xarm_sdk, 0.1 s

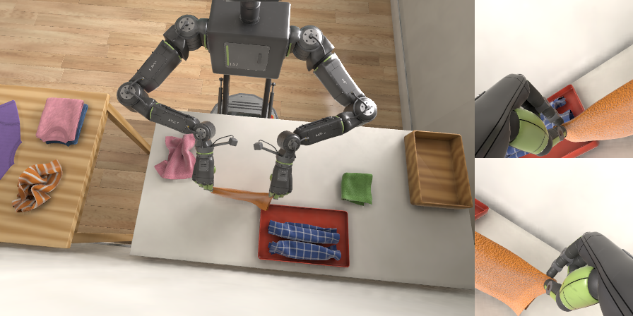R 575 -83 139, 32 9 -94, 95 0 32, 0, tips 15 41 122, 17 57 124, 7 45 63, -10 43 56, -22 42 51. L 584 146 140, 34 -8 -94, -94 0 -34, 0, tips 15 -33 124, 17 -47 124, 6 -45 63, -10 -43 56, -22 -42 51. Base. Camera 751 34 1125, -29 -3 -96, -10 99 0
right.set_servo_cartesian([574.9, -82.9, 138.6, 161.1, -4.7, 91.7])
right.set_gripper_position(0)
right.move_thumb(14.8, 40.8, 121.9)
right.move_index(17.3, 57.2, 124.1)
right.move_middle(6.6, 45.1, 62.9)
right.move_ring(-9.9, 42.7, 56.2)
right.move_little(-22.0, 42.0, 51.0)
left.set_servo_cartesian([583.6, 146.3, 140.0, -159.9, -4.4, -91.6])
left.set_gripper_position(0)
left.move_thumb(15.3, -33.3, 123.9)
left.move_index(17.4, -47.3, 124.4)
left.move_middle(6.3, -44.6, 62.9)
left.move_ring(-10.0, -43.1, 55.9)
left.move_little(-21.8, -41.9, 50.8)
base.move(0.0, 0.0, 0.0)

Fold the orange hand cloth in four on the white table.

right.set_servo_cartesian([575.0, -83.2, 138.7, 161.1, -4.7, 91.7])
right.move_thumb(18.5, 65.3, 109.9)
right.move_index(20.9, 31.9, 111.4)
right.move_middle(6.6, 45.2, 62.9)
right.move_ring(-10.0, 42.1, 56.7)
right.move_little(-21.4, 41.3, 51.2)
left.move_thumb(18.6, -64.5, 109.8)
left.move_index(23.7, -16.9, 105.7)
left.move_middle(6.3, -43.9, 63.5)
left.move_ring(-10.3, -42.6, 56.1)
left.move_little(-21.4, -41.8, 51.0)
base.move(0.1, -0.1, 0.0)
